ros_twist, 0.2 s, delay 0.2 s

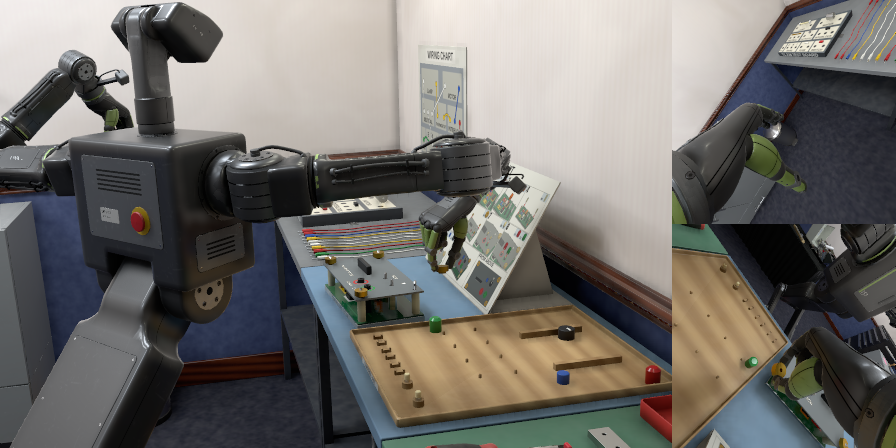R 400 -334 130, -3 11 -99, -94 34 6, 10, tips 15 29 124, 15 64 125, 7 45 63, -10 43 55, -22 42 51. L 300 500 322, 0 0 -100, -94 -35 1, 96, tips 15 12 123, 21 -106 124, 4 -106 125, -13 -107 122, -28 -104 102. Base. Camera -821 -1066 579, 75 61 -25, 62 -78 -5

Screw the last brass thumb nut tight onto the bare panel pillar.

right_twist: {linear: {x: -0.001, y: 0.059, z: 0.001}, angular: {x: 0.13, y: -0.03, z: 0.69}}
right_gripper: {position: 0.000}
right_thumb: {thumb_x: 0.000, thumb_y: 0.000, thumb_z: 0.000}
right_index: {index_x: 0.000, index_y: 0.000, index_z: 0.000}
right_middle: {middle_x: 0.000, middle_y: 0.000, middle_z: 0.000}
right_ring: {ring_x: 0.000, ring_y: 0.000, ring_z: 0.000}
right_little: {little_x: 0.000, little_y: 0.000, little_z: 0.000}
left_twist: {linear: {x: 0.001, y: 0.002, z: -0.001}, angular: {x: 0.00, y: 0.00, z: 0.00}}
left_gripper: {position: 0.096}
left_thumb: {thumb_x: 0.000, thumb_y: 0.000, thumb_z: 0.000}
left_index: {index_x: 0.000, index_y: 0.000, index_z: 0.000}
left_middle: {middle_x: 0.000, middle_y: 0.000, middle_z: 0.000}
left_ring: {ring_x: 0.000, ring_y: 0.000, ring_z: 0.000}
left_little: {little_x: 0.000, little_y: 0.000, little_z: 0.000}
cmd_vel: {linear: {x: 0.000, y: 0.000}, angular: {z: 0.00}}
